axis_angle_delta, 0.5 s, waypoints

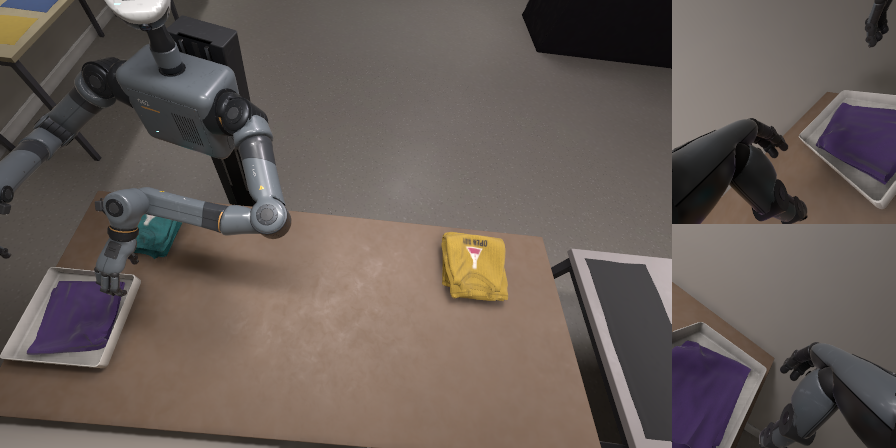R 646 -286 223, 14 2 -99, 97 21 14, 78, tips 17 0 124, 28 93 125, 6 94 125, -17 94 121. L 539 38 223, 11 -2 -99, -99 -2 -11, 71, tips 17 -3 124, 28 -90 125, 6 -91 124, -17 -91 121. Base. Camera 659 630 1085, -49 -10 -87, -32 94 7

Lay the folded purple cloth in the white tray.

right position: -1.7 -0.8 0.4; rotation: -0.12 0.95 -0.30 1.7; gripper: 7.7; thumb: 0.0 0.0 0.0; index: 0.0 0.0 0.0; middle: 0.0 0.0 0.0; ring: 0.0 0.0 0.0
left position: -0.7 0.2 0.3; rotation: 0.49 0.82 -0.31 0.7; gripper: 7.8; thumb: -0.1 0.4 0.0; index: 0.1 -0.3 0.0; middle: 0.0 -0.3 0.0; ring: 0.0 -0.3 0.0
base: 0.0 0.0 0.0
